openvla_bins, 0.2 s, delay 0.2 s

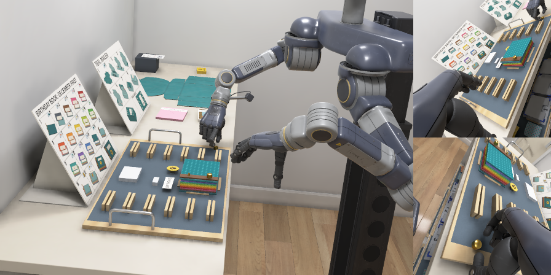R 29 28 2115, -7 94 33, -32 30 -90, 18, tips 17 24 106, 17 70 108, 7 43 75, -10 40 66, -22 39 59. L 127 79 1458, -25 83 49, 68 51 -52, 96, tips 15 12 123, 21 -106 124, 4 -106 125, -13 -107 122, -28 -104 102. Base. Camera 763, 7 -94 -34

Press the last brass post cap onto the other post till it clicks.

129 134 130 128 128 128 29 128 130 128 128 126 128 128 128 128 128 128 128 128 128 128 128 128 128 128 128 128 255 128 128 128 128 128 128 128 128 128 128 128 128 128 128 128 128 128 128
